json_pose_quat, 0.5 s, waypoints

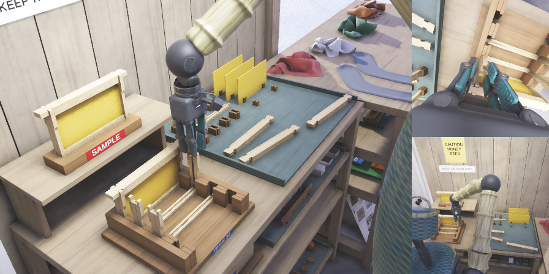R 653 58 1030, -1 1 -100, -2 100 1, 25. Base. Camera 83 707 1614, 53 -65 -55, -80 -60 -5
{"arm": {"position": [0.653, 0.058, 1.030], "rotation": [0.004, 0.012, -1.000, -0.004], "gripper": 0.025}, "base": [0.000, 0.000, 0.000]}

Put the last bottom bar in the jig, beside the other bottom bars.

{"arm": {"position": [0.638, -0.035, 1.061], "rotation": [0.001, 0.151, -0.988, -0.001]}}
